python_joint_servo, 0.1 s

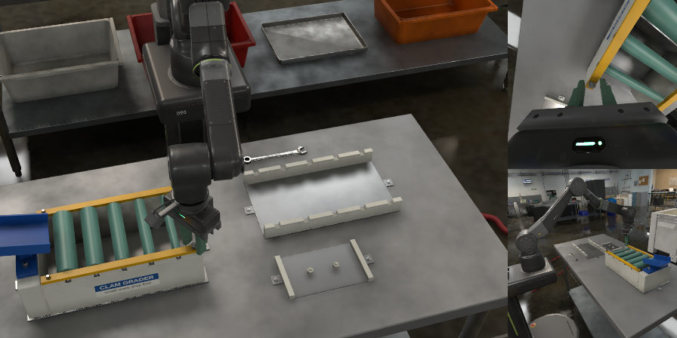R joints 7 58 52 0 70 -131, 706 -147 131, -1 0 -100, -83 -55 1, 28. Torso joints 526. Base. Camera 1532 -278 1167, -68 21 -70, 28 96 2
arm.servo_j([0.126, 1.012, 0.909, 0.001, 1.230, -2.283])
arm.gripper.move(0.028)
torso.move(0.526)
base.move(0.000, 0.000, 0.000)

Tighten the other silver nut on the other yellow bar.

arm.gripper.move(0.000)
